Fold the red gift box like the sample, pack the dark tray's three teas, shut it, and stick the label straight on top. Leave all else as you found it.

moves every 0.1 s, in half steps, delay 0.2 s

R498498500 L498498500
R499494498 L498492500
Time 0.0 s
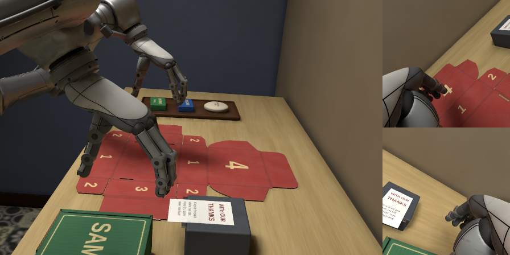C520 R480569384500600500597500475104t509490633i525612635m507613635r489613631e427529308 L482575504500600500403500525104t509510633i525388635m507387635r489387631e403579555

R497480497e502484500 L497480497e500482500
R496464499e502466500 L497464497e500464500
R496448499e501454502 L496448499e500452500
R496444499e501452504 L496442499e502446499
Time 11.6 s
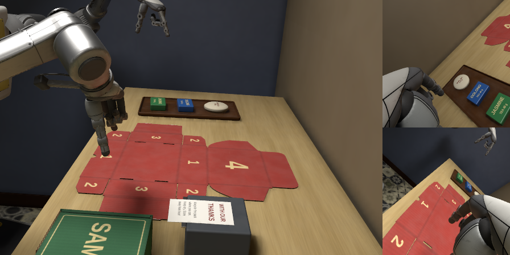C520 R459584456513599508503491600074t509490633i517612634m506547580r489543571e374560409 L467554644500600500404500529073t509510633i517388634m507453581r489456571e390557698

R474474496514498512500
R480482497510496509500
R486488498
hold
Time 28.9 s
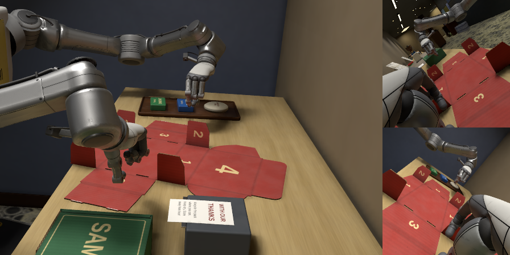C520 R470600445508596526527473592015t516529623i518573624m507547580r489544571e376569412 L505600565493596474527527592015t516471622i518427624m507453580r489457572e446572647

R459552500495498503500 L464554522
R479546501498500501500 L483544510502502500500
R491538502 L493538504
R498522501 L498522500
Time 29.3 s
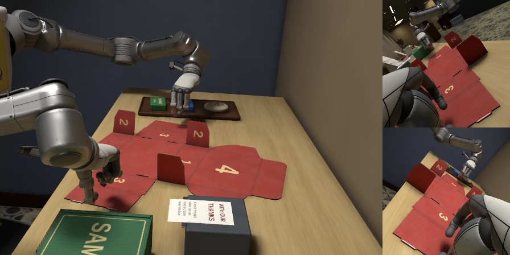C520 R457612444506598521527478594015t516529623i518573624m507547580r489544571e364573406 L495612573495598479527521594014t516471622i518427624m507453580r489457572e438577658

hold
hold
R503500513 L497500489
R505498522 L493498478
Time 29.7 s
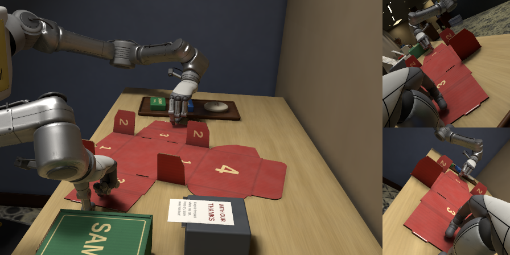C520 R456618444506598520528479594014t516529622i518573624m507547580r489544571e363576406 L494617574494598480528521594014t516471622i518427624m507453580r489457572e437579658

R505492522 L493492478
R502484515 L495484486
R501476511 L496476491
R501470511t501506499 L494468490t501494499
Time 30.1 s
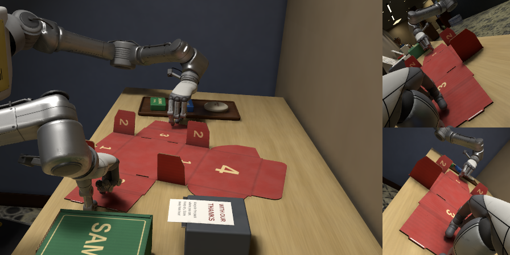C520 R457617446505598520528479594017t516526623i518573624m507547580r489544571e364576407 L493617571494598480527521594017t516474623i518427624m507453580r489457572e438580657

R502460515 L493460486e510480494
R503454521t502509498 L493454480t502491498
R507452529505500497500t502512497 L491452471496500501500t502489498
R509456537511500497500t503513497 L487454464491500504500t502487497
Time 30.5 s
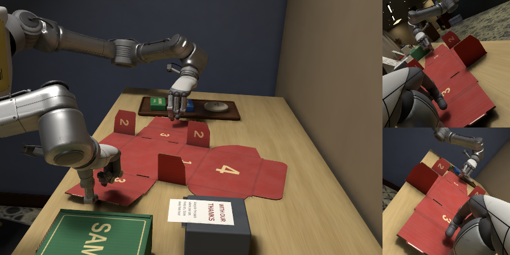C520 R457612448505598520528479594022t515522624i518573624m507547580r489544571e365574407 L493612569494598480527521594021t515478624i518427624m507453580r489457572e439577657

R510466542516498496500t503514497 L486466459484500504500t503486497
R512482542518498494500t503515498 L486482459480502505500t503485497
R511494544520500495500t503514498e512518509 L484494457480502507500t503485498
R511500546522500495500t502510500 L482500456480500507500
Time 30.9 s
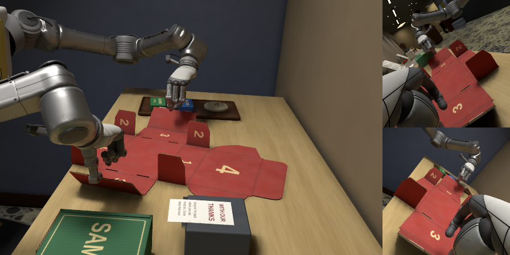C520 R459602453508597525528474593019t515524621i518573624m507547580r489544571e366572407 L491602564493597475527525593019t515476622i518427624m507453580r489457572e441575655

R508492548519500497500t500502501 L484492457482500506500
R509480546514500495500t499497503 L484480459486500505500t499503503
R509468546509500496500t499494504 L484468457491500502500t499506504
R509464544t499494503 L484464457496500501500t499507503
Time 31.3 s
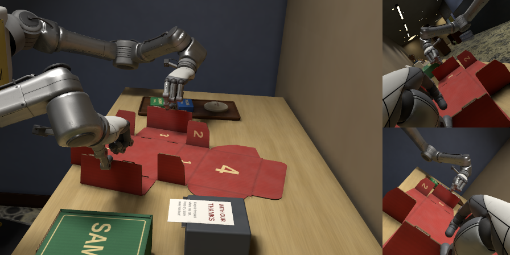C520 R462600462510592537527461588004t518540619i518573624m507547580r489544571e368575409 L489600555489592463526538589003t518460618i518427624m507453580r489457572e441579652

R511466546t499494502 L485466455t499507502
R511472544t499495501 L484472457e514488477
R507484531t500496500 L489482470t500503500
R500494508 L495494495
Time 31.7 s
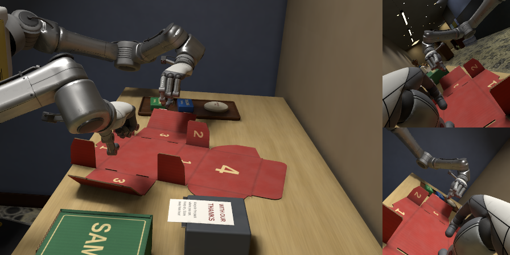C520 R464594472512591541526458587011t517533622i518573624m507547580r489544571e372575410 L486594546488591460526542587011t517468622i518427624m507453580r489457572e443579648

R489510472 L507512531
R480524441498500500500 L516524560502500499500
R476528424493500502500e473496485 L520528575505500497500
R476520424489500503500 L521518578509500496500
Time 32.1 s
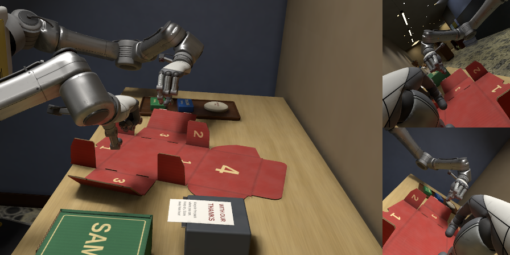C520 R465593473512591541526458587014t516529622i518573624m507547580r489544571e372574411 L485593544488591460526542587014t516470622i518427624m507453580r489457572e444578648

R479488437483500504500 L519490565517500496500
R486458459478500507500 L512458542524500494500
R498428500473500510500 L498428500527500492500
R508418533473500510500 L488418468527500492500e534430463
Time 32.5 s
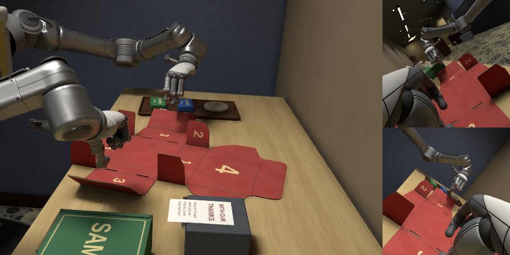C520 R460596458510593534527464590015t516529622i518573624m507547580r489544571e367572407 L490596559490594466526535590014t516470622i518427624m507453580r489457572e441576654

R508442533480500505500 L488442468518500494500e527448468
R502476515 L493476486509500496500
hold
L498498500
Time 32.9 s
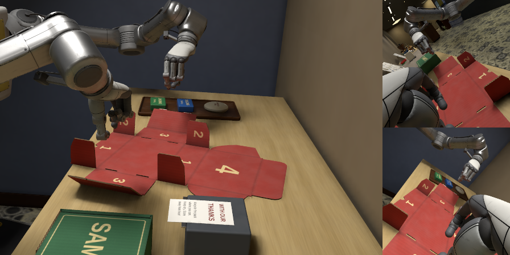C520 R461583460505598517528482594015t516529622i518573624m507547580r489544571e373560408 L489583557495598482528518594014t516470622i518427624m507453580r489457572e446563650

hold
hold
L496498501
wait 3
Lt500501501i500499502
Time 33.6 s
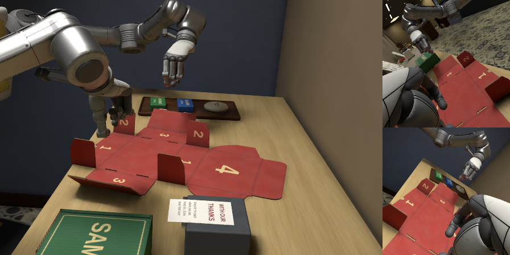C520 R461583460505598517528482594015t516529622i518573624m507547580r489544571e373560408 L489582557495599484528517595014t516470622i518427624m507453580r489457572e446562650

Lt498507506i499490508m499499509
Lt496521512i502476512m498485537
Lt494532510i506468508m498461550
Lt495529503i505476502m500439539
Li506490500m502457516
Lt499508498i504495499m502475502
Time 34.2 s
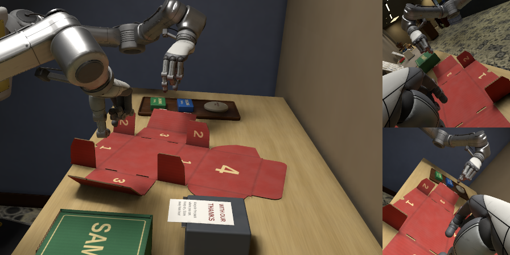C520 R461583460505598517528482594015t516529622i518573624m507547580r489544571e373560408 L489582557495599484528517595056t512491635i520401636m505438619r489457572e446562650

Lm501490499
Lm500493500
Lm500497500
R498498501t500499502i500502503m500500502
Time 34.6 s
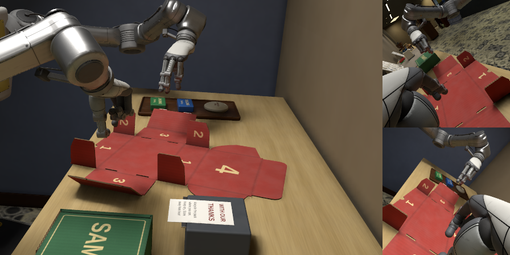C520 R461583460505598517528482594015t516529622i518573624m507547580r489544571e373560408 L489582557495599484528517595104t509509633i526389635m507390635r489457572e446562650

Rt498491508i499513509m499499514
Rt495477512i503527512m498516538
Rt494469508i505531507m499550549
Rt495473502i507523501m500562536
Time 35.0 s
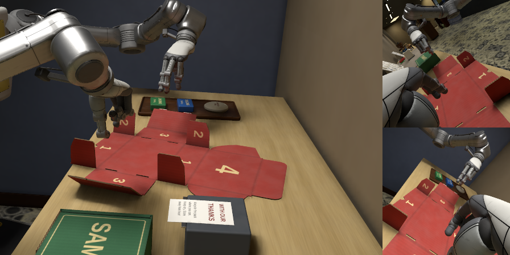C520 R461583460505598517528482594025t515523629i517583632m506546591r489544571e373560408 L489582557495599484528517595104t509510633i526388635m507387635r489457572e446562650

Ri505510498m502540513
Rt499493499i503504499m502521501
Rt500497499
Rt500501500i501501500m500503500 Lt500498501m500501500
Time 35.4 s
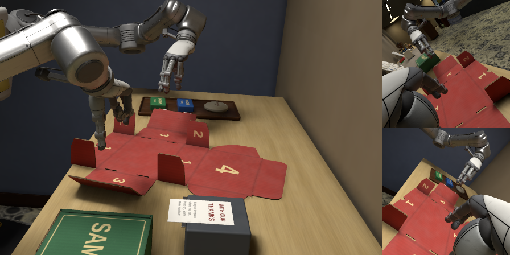C520 R461583460505598517528482594099t509492634i524609636m506605636r489544571e373560408 L489582557495599484528517595104t509510633i526388635m507387635r489457572e446562650

R492500508499500498500 L501500494t500497501
R485504517495500495500t500502501i501500500m500500499 L508504484504500501500t500492502i500502501m500503501r500500499
R480508524494500492500t500503500i500498500m500497500 L512506476505500503500t500499500i500501500m500502500r500500499
R479508526493500494500t500505501i500499500m500498500 L515506475506500501500t500498500i500503500m500505500r500500501
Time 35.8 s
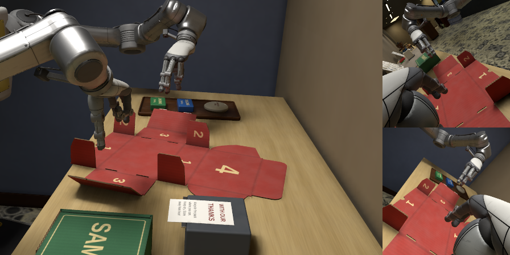C520 R460583461506599516528483594102t509492634i526610636m507611635r489544571e373560408 L490583556495599484528517595103t509508634i526389635m507388635r489457571e446562649

R479506526494500492500t500499500i499500500m500499500e485496492 L514506477504500501500t500499499i500504500r500500501
R479506526494500492500t500501500i500498500m500497500 L514506477504500501500t501497500i500505500m500505500
R479506526494500492500t500503499i500495500m500495500 L514506477506500501500t501497500i500504500m500505500
R479508526495502495500m500495500 L514506477506500501500t500499500i499500500m500501500
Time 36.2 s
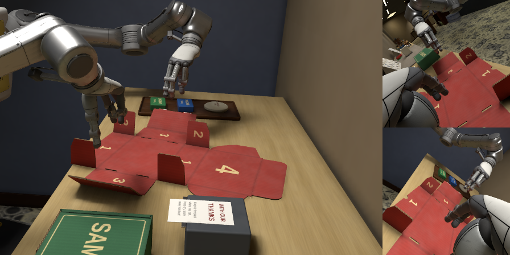C520 R457585466511599511527486595099t509494634i525610636m507609635r489544571e369560406 L493585551493599487528514595094t510504634i526394636m507393635r489457572e449562643

R479508526494502492500t501503500i500496500m500495500 L514508477506500501500t500490501i500504501m500504500r500500498
R479508526494500492500t501505500i500496500m500495500 L514508477504500501500t500500499i500502500m500502500r500500499
R479506526494500492500t501505500i500496500m500495500 L514506477504500501500t500498500i500503500m500505500
R479506526494500492500t501504500i500496500m500495500 L514506477506500501500t500499499i500502499m500505500r500500501
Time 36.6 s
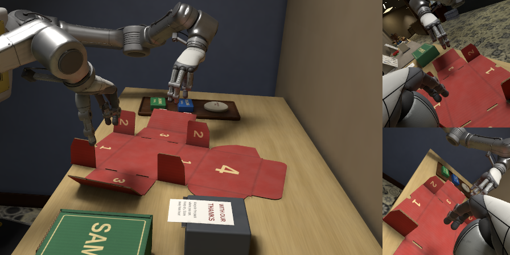C520 R453587471516598506528489595087t510499634i525603636m507602635r489544571e366560405 L496586546491599492528510596083t511497635i525398636m506398635r489457571e452562635

R479508526493500494500t501505500i500496500m500495500 L516506477506500501500t501496500i500503500m500505500
R479508526495500495500t501505500i500496500m500495500 L515506475504500501500t501496500i500504500m500505500
R479508526494502492500t501505500i500496500m500495500 L514508477504500501500t501496500i500504500m500505500
R479508526494502492500t501505500i500496500m500496500 L514508477506500500500t501496500i500504500m500505500
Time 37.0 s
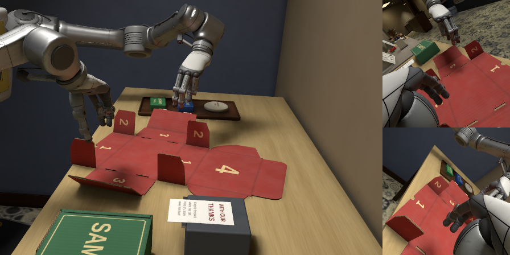C520 R449588476521598501527493596075t511506634i525598636m507595635r489544571e364560404 L500588541490599495528508596077t511496634i525401636m506404635r489457571e455561627

R479508526494500492500t501505500i500496500m500495500 L514506477506500500500t501496500i500504500m500505500
R479508526494500492500t501505500i500496500m500496500 L514506477506500501500t501496500i500505500m500504500
R481508526494500492500t501505500i500496500m500495500 L514506477t501496500m500505500
R481506526494500492500i500496500 L514508477504500501500t501496500i500504500
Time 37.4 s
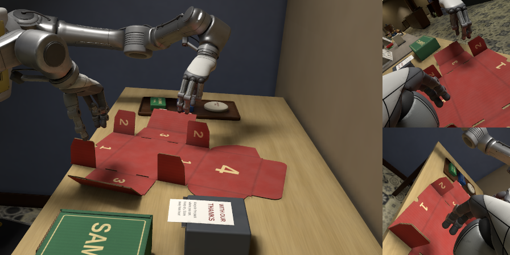C520 R445590481526596497528496596063t512512634i525592636m507589635r489544571e362560403 L503590536489599499528504596066t512491634i525407636m506410635r489457571e456560619

R479506528494500492500t501504500i500496500m500496500 L516506477506500501500t501495500i500504500m500505500
R479508528493500494500i500495500m500497500 L514508477506500501500t501496500i500504500
R485506519i500495500 L508504484t501496500i500505500
R494502509499500498500t500506499m500496499r500500499 Lt500497500i500502500m500502500
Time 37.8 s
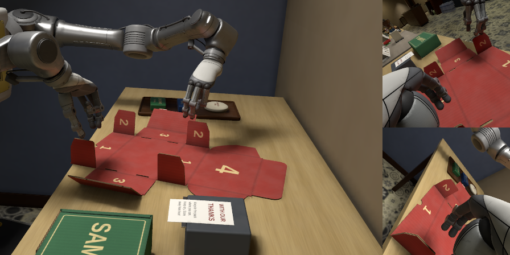C520 R442592486532595492528499596053t513517634i525587636m507584635r489544571e362562403 L507592531486599503528501596055t513485634i525412636m506416636r489457571e457558609

R497498503t500499500i500499500m501500500r500500499 L498498501500500498500t501488498i500506499m500506498r500500498
Rt500499501m500501501r500500501 Lt500499500i500502500m501500500r500499500
Ri500499500m500501501r500500501 Lr500500501
Lr500500501
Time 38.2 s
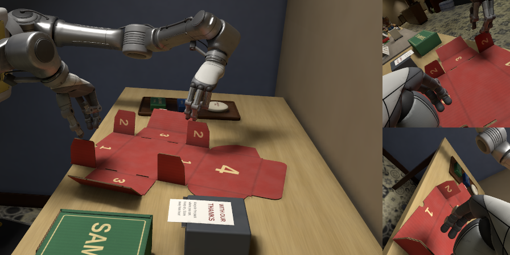C520 R441593488533594491528500596047t513519634i525583636m507582635r489544571e363563404 L508592530487599504528500596042t514477633i525418635m506421634r489457570e458557605

hold
L499498504
hold
hold
hold
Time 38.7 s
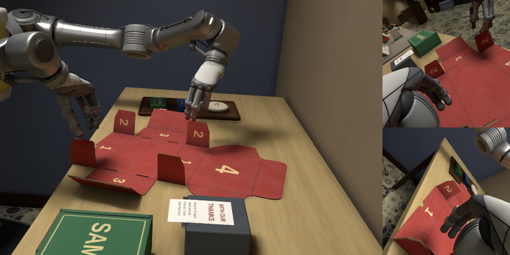C520 R441593488533594491528499596048t513518634i525583636m507583636r489544572e362563404 L508593530487599504528500596048t513482634i525417636m507418635r489456571e458557605

R498508501t501503500i500497500m500497500 L498508501t500497500i500503500m500503500
R498518501t501507499m500496499r500500499 L498518501t500495500e500504494
R500524502t500502500i500498500m500498500r500500499 L498524501t501485498i500507499m499507498r500500497
R500524502t501503500i500496500m500497500r500499500 L497522503t500499500i500503500m500502500r500501500
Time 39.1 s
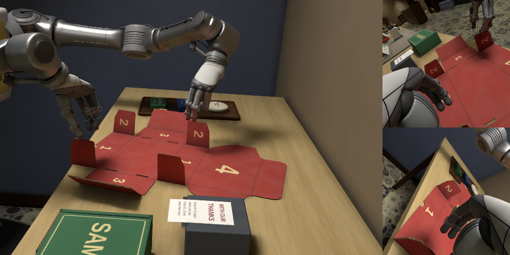C520 R441594488533594491528499596045t513520634i525581636m507581636r489544571e362563404 L508594530487599504528500596045t514480634i525419636m507419635r489456571e458557605

R498524501t501504500i500494500m500495500r500500501 L495522503t500499500i500504500m500504500r500500501
R498522501i500494500m500495500 L498520501t500500501i500504500m500503501
R498520501t501504500i500494500m500495500 L498522501i500505500m500504500
R498520501t501504500m500495500 L498522501t500497500i500504500m500504500
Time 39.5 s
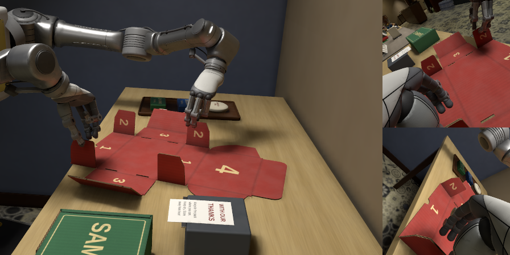C520 R441599488533594491528500596034t514525634i525575636m507576635r489543571e362566404 L508599530487599504528500596034t514475634i525424635m507424635r489457571e457560606

R500512502 L498514501i500501500m500501500
R500504502t500505499i500497499m500497499r500500499 Lt501490498i500504499m500505499r500500498
Rt501512497i500494498m500494498r500500497 Lt500500501i500501500m500501500r500500499
Rt500501500i500499500m500499500r500500499 Lt500499500i500502500m500502500r500500501
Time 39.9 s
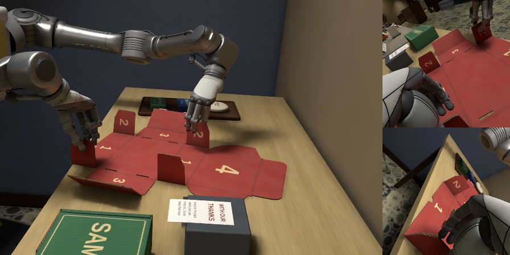C520 R441603488533594491528499596025t515529634i525571636m507570635r489543572e361569404 L508603530487599504528500596027t515471634i525428635m507428635r489456572e457562605

R498498501t500500501i500498501m500497501r500500501 Lt500499501i500503501m500504501r500500501
Rt500499502i500498501m500497501 Lt501496500i500504500
Rt500502501i500495500m500496500 Li500505500m500505500
Rt501504500i500494500m500495500 Lt501496500i500506500m500506500
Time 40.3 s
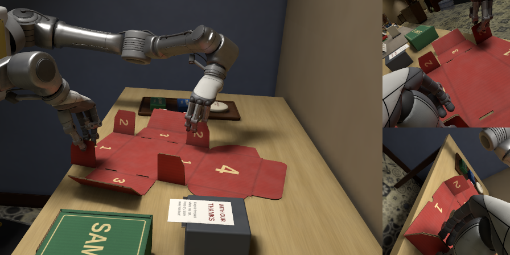C520 R441603488533594491528499596017t516533634i525567636m507567635r489543571e361569404 L508603530487599504528500596019t516467634i525432636m507432636r489456571e457562605

Rt501505500i500495500m500495500 Lt501496500m500506500
Rt501505500i500494500m500495500 Li500506500m500506500
Rt501504500i500494500m500495500 Lt501496501i500506500m500506500
Rt501505500m500495500 Li500506500m500505500
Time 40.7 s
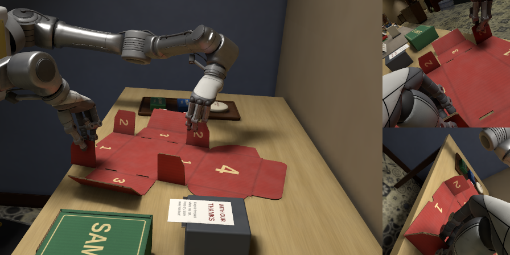C520 R441603488533594491528500596006t516538634i525560636m507560635r489543571e361569404 L508603530487599504528500596007t516463634i525438636m507440636r489456571e457562605

Rt500502500m500499500 Lt501495500
Rt501512496i498494497m500496497r500500499 Lt501492497i499504498m500504498
Rt503523490i497489495m499491494r500500497 Lt502480492i498509496m499509495r500500497
Rt504530485i496485493m499487492 Lt503470486i496514493m498514491
